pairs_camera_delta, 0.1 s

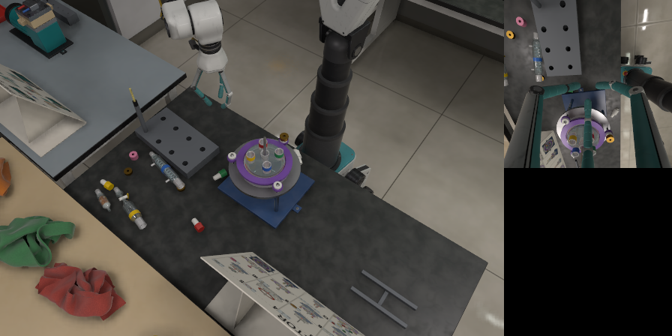R -106 -206 1232, 2 56 83, 97 -22 12, 36, tips 0 -24 200, 21 12 199, -21 12 200. Base. Camera 1130, -2 -57 -82

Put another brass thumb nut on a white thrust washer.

position x=-1 y=+0 z=+0 grip=-1 index index_x=-1 index_y=-1 index_z=+0 middle middle_x=+0 middle_y=+0 middle_z=+0 | base forward=+21 left=-51 turn_left=+0.0
